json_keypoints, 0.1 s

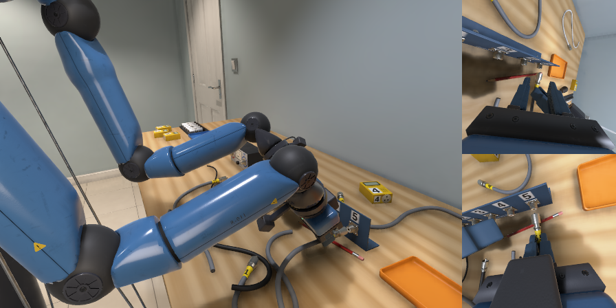R 588 -17 897, 41 33 -85, 32 -92 -21, 10. L 596 48 944, 54 -52 -66, 23 -66 72, 36. Base. Camera 380 -487 1262, 5 94 -34, 100 -7 -5
{"right": {"points": [538.9, -57.2, 998.9, 582.9, -3.6, 899.8, 592.6, -31.2, 893.7]}, "left": {"points": [531.1, 111.1, 1023.3, 602.5, 29.7, 964.5, 589.5, 66.8, 924.3]}, "base": [0.0, 0.0, 0.000]}

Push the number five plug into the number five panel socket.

{"right": {"points": [546.2, -55.0, 1002.3, 587.1, -6.8, 899.8, 593.6, -25.6, 895.6]}, "left": {"points": [531.3, 111.3, 1023.4, 602.7, 29.8, 964.6, 589.8, 66.9, 924.4]}, "base": [0.1, -0.2, 0.000]}
